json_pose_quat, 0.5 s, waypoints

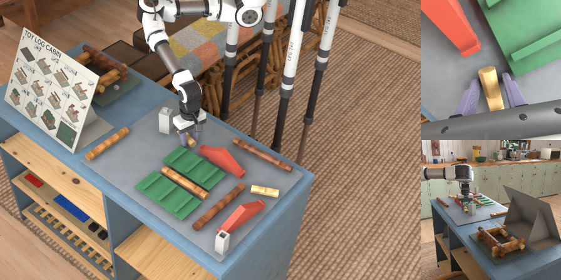R 654 111 25, -2 1 -100, 98 -21 -2, 40. Base. Camera 1653 1036 1360, -55 -46 -70, -67 74 5
{"arm": {"position": [0.654, 0.111, 0.025], "rotation": [0.007, -0.777, -0.630, 0.004], "gripper": 0.040}, "base": [0.000, 0.000, 0.000]}

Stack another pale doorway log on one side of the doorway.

{"arm": {"position": [0.654, 0.111, 0.029], "rotation": [0.008, -0.772, -0.635, 0.004], "gripper": 0.000}}
